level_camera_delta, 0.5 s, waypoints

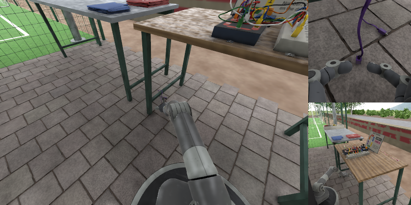R 85 924 845, -13 64 75, 97 -6 22, 29, tips 0 -27 158, 30 125 157, 0 25 160, -30 123 158. Base. Head 17 46. Camera 969, 0 72 70, 100 0 0

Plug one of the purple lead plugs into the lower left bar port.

R495520524499501499499t500500500i500500500m500500500r500503497 B500500500
